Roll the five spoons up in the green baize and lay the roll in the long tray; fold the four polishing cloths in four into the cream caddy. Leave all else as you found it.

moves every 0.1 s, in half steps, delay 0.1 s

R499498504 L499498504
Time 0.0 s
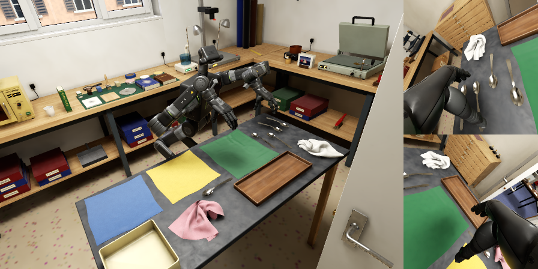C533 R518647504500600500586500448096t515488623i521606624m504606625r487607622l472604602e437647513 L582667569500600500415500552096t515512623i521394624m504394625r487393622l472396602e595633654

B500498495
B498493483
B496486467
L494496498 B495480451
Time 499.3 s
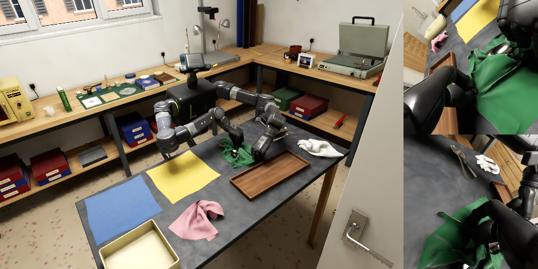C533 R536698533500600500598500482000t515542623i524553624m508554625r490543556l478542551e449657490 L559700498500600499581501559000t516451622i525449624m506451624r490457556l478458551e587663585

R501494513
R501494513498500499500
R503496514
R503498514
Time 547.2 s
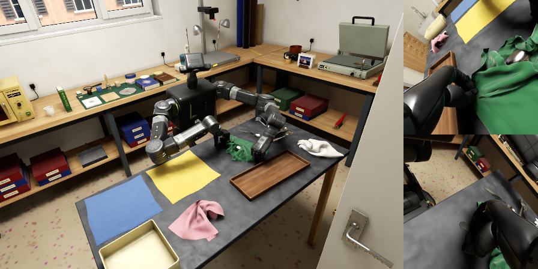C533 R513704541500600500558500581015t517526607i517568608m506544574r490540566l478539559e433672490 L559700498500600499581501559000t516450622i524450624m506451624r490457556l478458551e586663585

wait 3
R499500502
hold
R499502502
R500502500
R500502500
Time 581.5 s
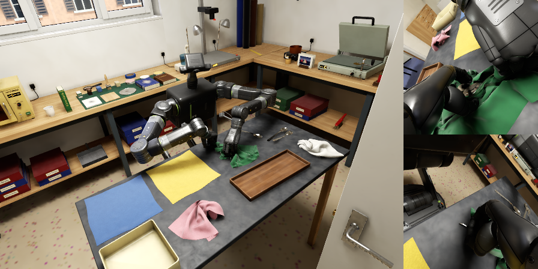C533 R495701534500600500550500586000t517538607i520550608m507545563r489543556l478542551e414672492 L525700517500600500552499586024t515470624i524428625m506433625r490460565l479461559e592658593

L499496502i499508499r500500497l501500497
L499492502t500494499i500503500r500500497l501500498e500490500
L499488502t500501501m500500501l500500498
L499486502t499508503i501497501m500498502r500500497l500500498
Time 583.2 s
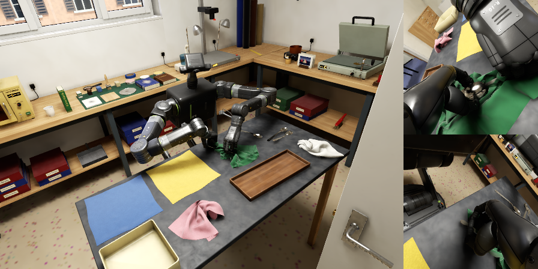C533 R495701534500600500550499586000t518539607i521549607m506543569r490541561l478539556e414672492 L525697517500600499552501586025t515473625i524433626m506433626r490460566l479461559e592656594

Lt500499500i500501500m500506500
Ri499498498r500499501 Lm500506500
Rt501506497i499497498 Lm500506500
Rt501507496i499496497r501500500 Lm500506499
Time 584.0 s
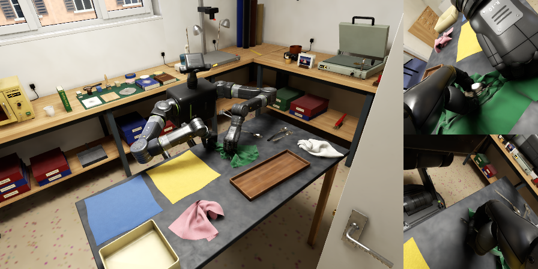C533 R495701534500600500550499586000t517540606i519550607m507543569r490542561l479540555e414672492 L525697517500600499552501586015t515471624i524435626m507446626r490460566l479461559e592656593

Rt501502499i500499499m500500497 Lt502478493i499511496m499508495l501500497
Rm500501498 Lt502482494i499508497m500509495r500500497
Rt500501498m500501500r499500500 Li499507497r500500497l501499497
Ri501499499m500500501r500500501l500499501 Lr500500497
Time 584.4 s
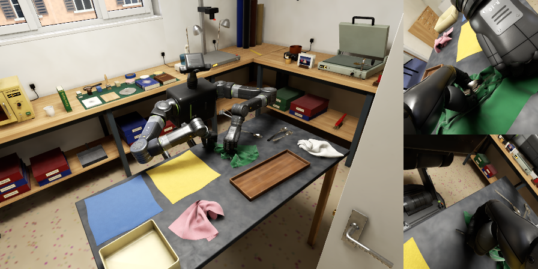C533 R495701534500600500550499586000t517540607i519551607m507544566r490542559l478541554e414672492 L525697517500600499552500586003t516462623i524441624m506447625r490460563l479461557e592656594

Rm500500502 Lt501485495r500500497l500500498
Rt501502499r500500501l501499501 Lt501485494i499507498r500500497l500500498
hold
Lt501485494i499508498m498510495r500499498l500499498
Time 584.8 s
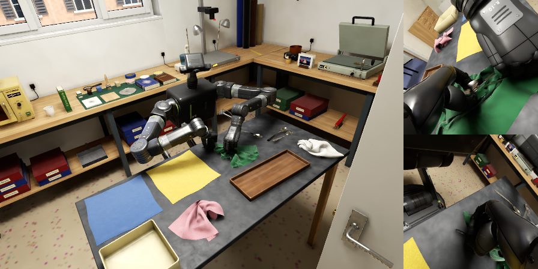C533 R495701534500600500550500586000t517539606i520551607m507544568r490541560l478540555e414672492 L525697517500600499552500586003t516461623i524441624m507447625r490460559l479460554e592656594

hold
hold
Lr499499499l500499499
hold
hold
Lt501484494r500499499
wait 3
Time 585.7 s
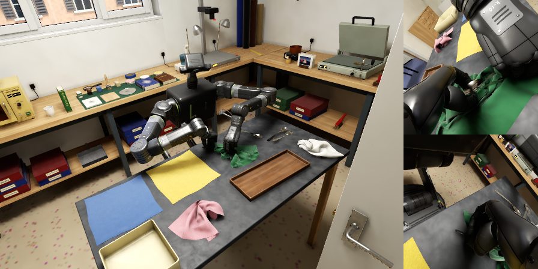C533 R495701534500600500550500586000t517539606i520551607m507544568r490541560l479540555e414672492 L525697517500600500552500586003t516461623i524441625m506447625r490458556l478459551e592656593

hold
hold
hold
hold
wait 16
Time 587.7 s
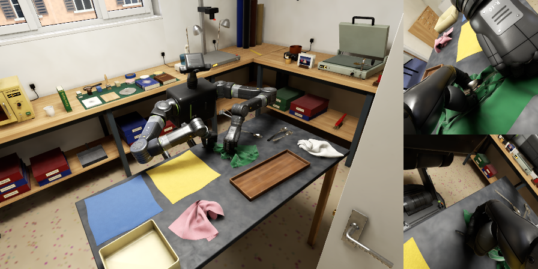C533 R495701534500600500550499586000t517539606i520551607m507544568r490541560l479540555e414672492 L525697517500600500552500586002t516461623i524441625m506447625r490458556l478459551e592656594

hold
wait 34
R499494502 L501496503
R497490501500502500500t500499500i499502501m500500501r500500501l500500501 L501492503
R496484499500504500500t500492501i498510501m500499504r500500502l500500502 L504486501
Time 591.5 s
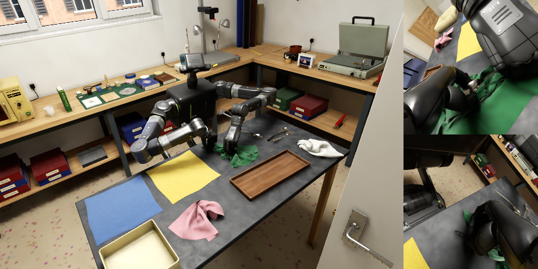C533 R495701534500600500550499586000t517539606i520551607m507544568r490541560l479540555e414672492 L525697517500600500552500586002t516461623i524441625m506447625r490458556l478459551e592656594

R494480498500504500500t500488499i498517501m500500506l500499504 L504482501
R491474496499506502500t500486501i498517500r500500502l500499504 L504478501
R489470494499508502500t500490502r500500502 L506474502
R483464489498512499500t500496501i499504500r500500502 L506472500
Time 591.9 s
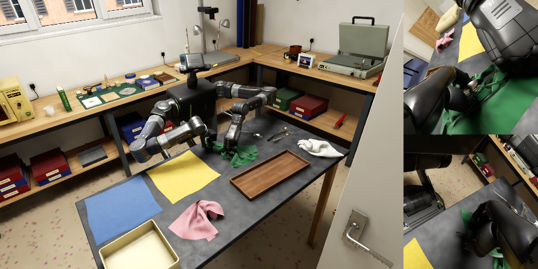C533 R494697533500600500554500584014t517527606i518568608m507544573r490541563l478539559e412669492 L525693517500600499552500586002t516461623i524441625m506447625r490458556l478459551e592654594

R475462480498516499500r500500502 L506472500
R466460472500522500500t500500499m500499501l501500500 L506472502
R460458464500526500500 L506474502
R458460463500526500500r500499501 L506476502
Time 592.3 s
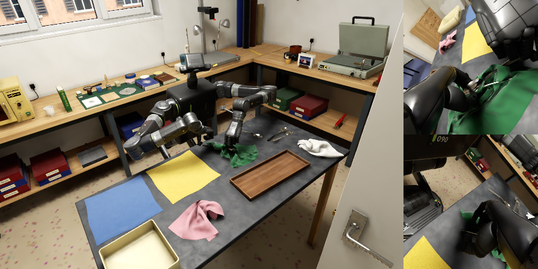C533 R490691529500600500562500579018t517525607i517570608m507544574r490541565l478539560e406666493 L526689517500600499552501586002t517461623i524442625m506447625r490458556l478459551e592652594

R461464466499524502500 L504478501502500501500
R471474476499518502500 L504482501
R482482485500512500500 L504488501
R492490493500506500500
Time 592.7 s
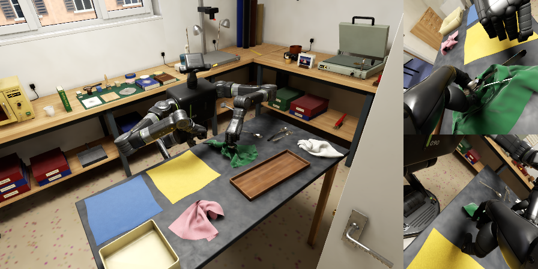C533 R482684522500600500574500568018t517524606i517570608m507543575r490540566l479539559e395662498 L527685516500600500552500586002t517461623i524442625m506447625r490458556l478459551e592650594

R498496499
hold
hold
hold
hold
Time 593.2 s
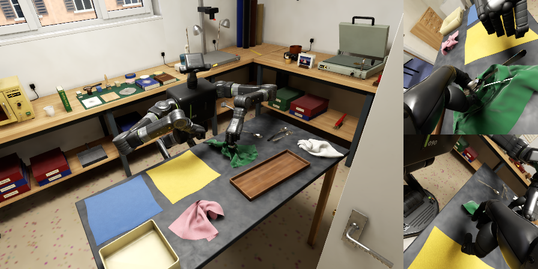C533 R481683521500600500575500566018t517524606i517570608m507543575r490540566l479539559e393662498 L528685516500600500552500586002t517461623i524442625m506447625r490458556l478459551e592650594

hold
hold
hold
hold
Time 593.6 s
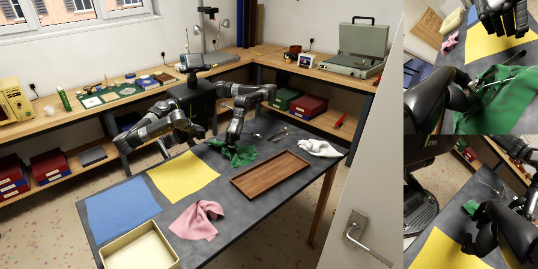C533 R481683521500600500575500566018t517524606i517570608m507543575r490540566l479539559e393662498 L528685516500600500552500586002t517461623i524442625m506447625r490458556l478459551e592650594

hold
hold
hold
hold
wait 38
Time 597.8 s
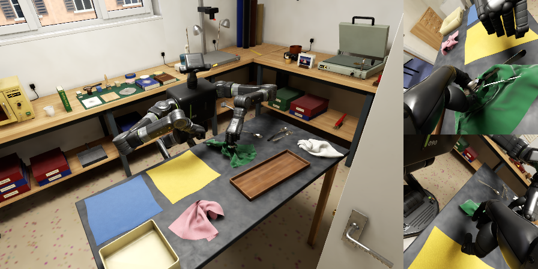C533 R481683521500600500575500566018t517524606i517570608m507543575r490540566l479539559e393662498 L528685516500600500552500586002t517461623i524442625m506447625r490458556l478459551e592650594

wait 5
R503496503500498500500
R506494507500494500500
R514492509500486500500
R521490512500480500500
R526488516500476500500e551498479
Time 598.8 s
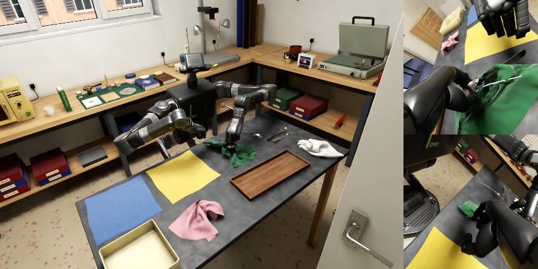C533 R482683522500600500572500569018t517524606i517570608m507543575r490540566l479539559e396662497 L527685516500600500552500586002t517461623i524442625m506447625r490458556l478459551e592650594

R530486518500472500500e558496477
R532486518500470500500
R532486518500470500500
R528486517500472500500
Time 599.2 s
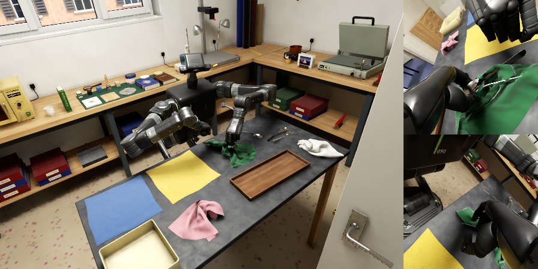C533 R488680524500600500559500581018t517524606i517570608m507543575r490540566l479539559e406662493 L528685516500600500552500586002t517461623i524442625m506447625r490458556l478459551e592650594

R524488515498476499500
R517490513498482499500
R512494509500488500500
hold
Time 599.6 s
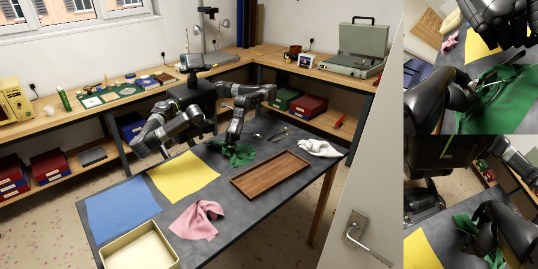C533 R492679527500600500544500590018t517524606i517570608m507543575r490540566l479539559e417662490 L528685516500600500552500586002t517461623i524442625m506447625r490458556l478459551e592650594

R501498503
hold
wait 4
Rt500498504i500503506m499500504
Rt500489513i500514515m498505522
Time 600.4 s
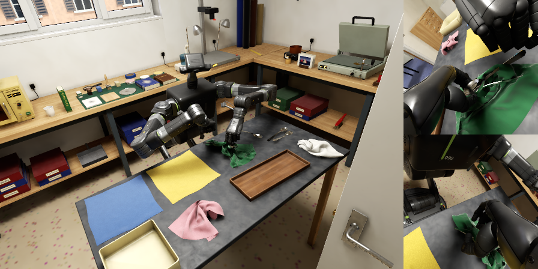C533 R493678527500600500542500591018t517524607i517570608m507543575r490540566l479539559e418662490 L528685516500600500552500586002t517461623i524442625m506447625r490458556l478459551e592650594

Rt500476517i501528516m498522541
Rt499469513i503531510m501555545
Rt500474505i505517503m503554530
Rt498486500i503507500m501542510
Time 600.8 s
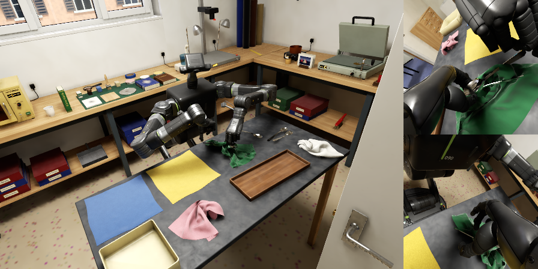C533 R493678527500600500542500591063t517503624i518598625m505562616r490540566l479539559e418662490 L528685516500600500552500586002t517461623i524442625m506447625r490458556l478459551e592650594

Rt498495499i502502500m500519500
Ri502502500
Rt499499500
Rt500501500i502498500m500499499
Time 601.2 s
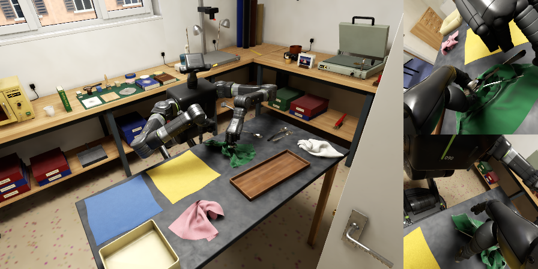C533 R493678527500600500542500591096t515489623i522605625m506606626r490540566l479539559e418662490 L528685516500600500552500586002t517461623i524442625m506447625r490458556l478459551e592650594

Rt500506502i501493501m500493500
Rt500512502i500489501m500488500
Rt500514501i500492499m500488500
Ri500496498m500488500
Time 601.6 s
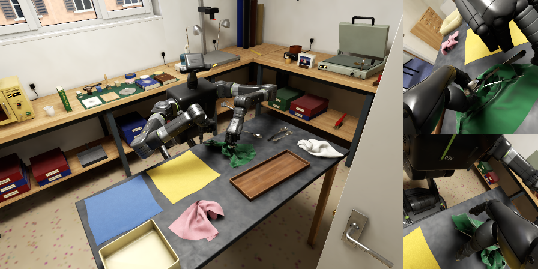C533 R493678527500600500542500591090t515493624i523596627m506600625r490540566l479539559e418662490 L528685516500600500552500586002t517461623i524442625m506447625r490458556l478459551e592650594

Ri500495499m500488500
Rt500503498i500490500m500488500
Rt500508499i500488500m500488500
Rt500511500i500489500m500488500
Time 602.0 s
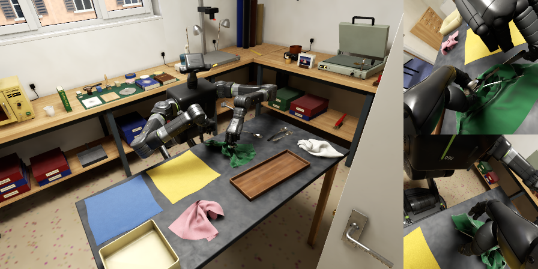C533 R493678527500600500542500591064t515505624i523585626m506583625r490540566l479539559e418662490 L528685516500600500552500586002t517461623i524442625m506447625r490458556l478459551e592650594

Rt500512500i500489500m500488500
Rt500511500i500488500m500488500
Rt500510500i500488500m500495500
Rt500510500i500494500m500496500
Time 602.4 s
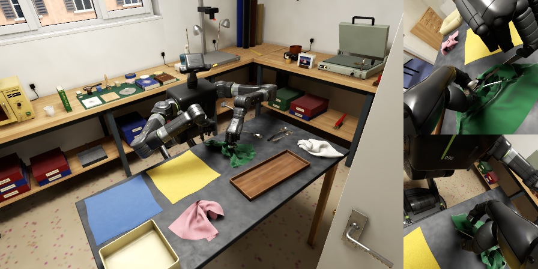C533 R493678527500600500542500591039t515517624i523573626m506570626r490540566l479539559e418662490 L528685516500600500552500586002t517461623i524442625m506447625r490458556l478459551e592650594

Rt500501500m500498500
Rt501508498i500494498m500493498r500500499l500500499
Rt500502500i500499500m500499500r500500501l500500501
Rt500505499i500497499m500498499r500500501l500501500
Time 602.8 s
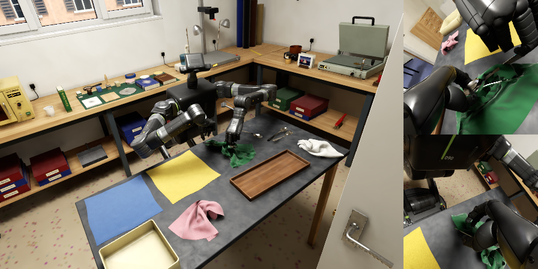C533 R493678527500600500542500591026t515524624i523566625m506565625r490540565l479539559e418662490 L528685516500600500552500586002t517461623i524442625m506447625r490458556l478459551e592650594

Rt501513497i499494499m500495498r500500498l500501498
Rt500501500i500501500m500502500r500500501l501500500
Rt500505499i500498499m500498499r500500499l500500499
Rt499494502i501505501m500505502r500500501l500500501
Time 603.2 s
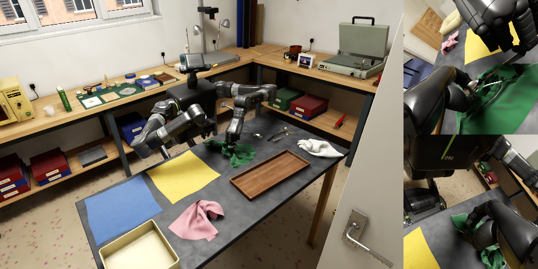C533 R493678527500600500542500591014t516533623i523561624m506562624r490540565l479539559e418662490 L528685516500600500552500586002t517461623i524442625m506447625r490458556l478459551e592650594

Rl500500501
hold
hold
hold
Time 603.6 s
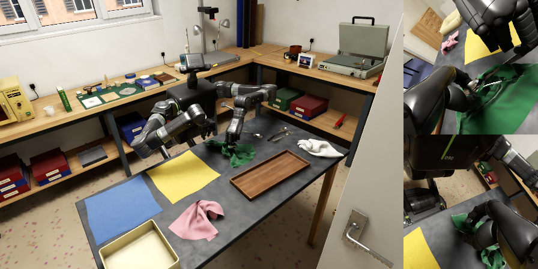C533 R493678527500600500542500591021t515529624i524565625m506565625r490540566l479539560e418662490 L528685516500600500552500586002t517461623i524442625m506447625r490458556l478459551e592650594

hold
R501500503
R501504503
R500510504
R500516504
R501522503
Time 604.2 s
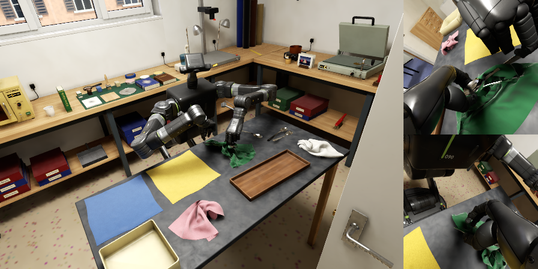C533 R493680527500600500542500591021t515529624i524565625m506565625r490540566l479539560e418663490 L528685516500600500552500586002t517461623i524442625m506447625r490458556l478459551e592650594

R501526503
R501526503
R501526503
R499524504
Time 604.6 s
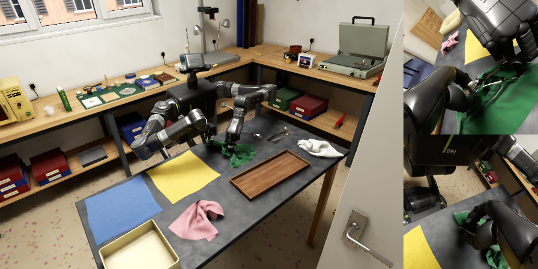C533 R494685527500600500542500591021t515529624i524565625m506565625r490540566l479539560e417665490 L528685516500600500552500586002t517461623i524442625m506447625r490458556l478459551e592650594

R499522504
R501514503
R501508503
hold
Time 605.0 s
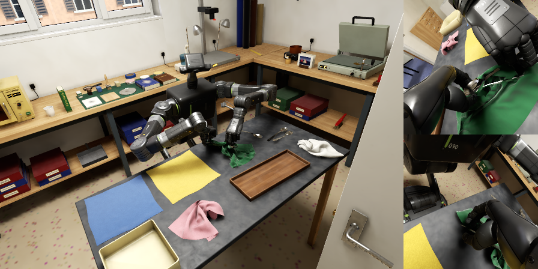C533 R494689527500600500542500591021t515529624i524565625m506565625r490540566l479539560e416667491 L528685516500600500552500586002t517461623i524442625m506447625r490458556l478459551e592650594

hold
hold
hold
hold
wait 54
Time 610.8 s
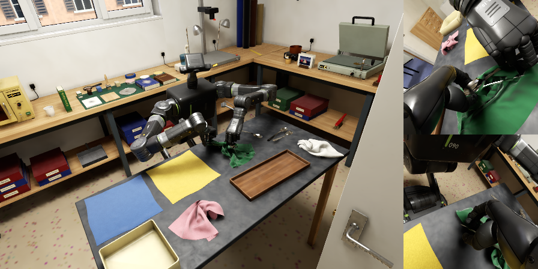C533 R494690527500600500542500591021t515529624i524565625m506565625r490540566l479539560e416668491 L528685516500600500552500586002t517461623i524442625m506447625r490458556l478459551e592650594

hold
hold
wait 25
Rt500503500i500497500m500496500
Rt500505500i500496500m500495500
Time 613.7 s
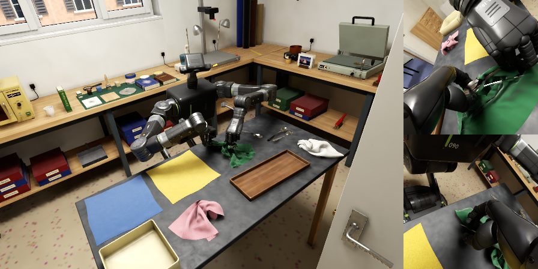C533 R494690527500600500542500591021t515529624i524565625m506565625r490540566l479539560e416668491 L528685516500600500552500586002t517461623i524441625m506447625r490458556l478459551e592650594

Ri500496500m500495500
Rt500504500i500495500m500495500
Rt500503500i500495500m500495500
Rt500503500i500495500m500495500
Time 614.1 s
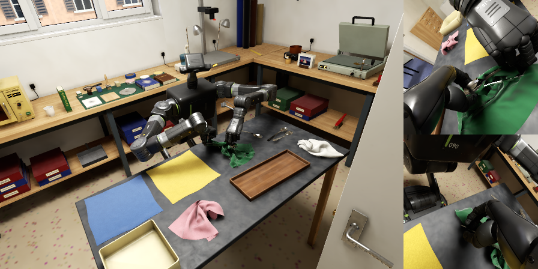C533 R494690527500600500542500591010t515534624i524560625m506559626r490540566l479539560e416668491 L528685516500600500552500586002t517461623i524441625m506447625r490458556l478459551e592650594

Rt500504500i500495500m500494500
Rt500504500i500495500m500494500
Rt500504500i500495500
Rt500501500i500499500m500499499
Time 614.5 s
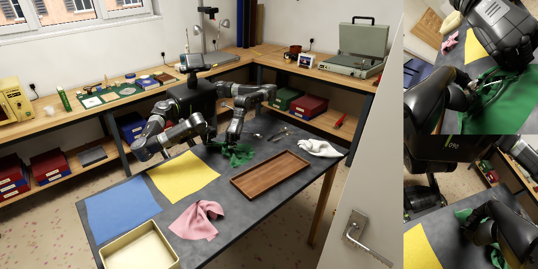C533 R494690527500600500542500591002t515537624i524554626m506554626r490540566l479539560e416668491 L528685516500600500552500586001t517461623i524441625m506447625r490458556l478459551e592650594

Rt501511496i498496498m500494496r500500499l500500498
Rt501513495i498494497m500493496r500500497
Rt501513495m500493497l501500497
Rt501512496i499494498m499494498r500500497
